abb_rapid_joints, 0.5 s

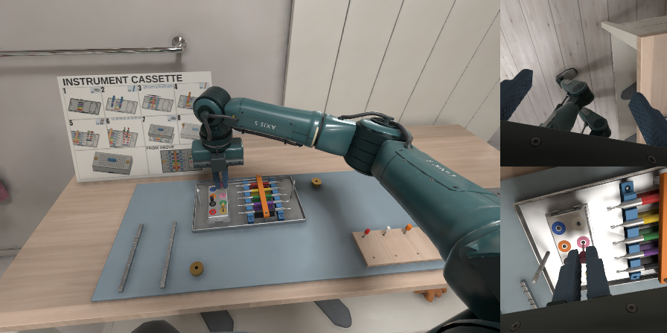R joints 76 24 -76 81 -104 96 68, 526 -109 899, 0 0 -100, -24 -97 0, 8. L joints 114 101 -102 127 -87 102 -101, 287 423 982, 0 1 -100, 79 -62 0, 110. Torso joints 373. Base. Camera 109 -30 1310, 71 -27 -65, -35 -94 0
T_ROB_R: MoveAbsJ [75.9,24.5,-75.8,80.6,-104.2,95.6,67.6], vmax, fine, tool0;
T_ROB_R: g_MoveTo 7.7;
T_ROB_L: MoveAbsJ [114.1,100.9,-102.3,127.2,-87.2,101.8,-101.2], vmax, fine, tool0;
T_ROB_L: g_MoveTo 110.0;
Set_torso [372.7];
Set_base [0.0,0.0,0.0];

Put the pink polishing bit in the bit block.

T_ROB_R: MoveAbsJ [74.2,24.3,-76.7,79.8,-105.5,93.5,67.1], vmax, fine, tool0;
T_ROB_R: g_MoveTo 0.0;
T_ROB_L: MoveAbsJ [114.1,100.8,-102.4,127.1,-87.2,101.7,-101.2], vmax, fine, tool0;
Set_base [0.0,0.1,0.0];
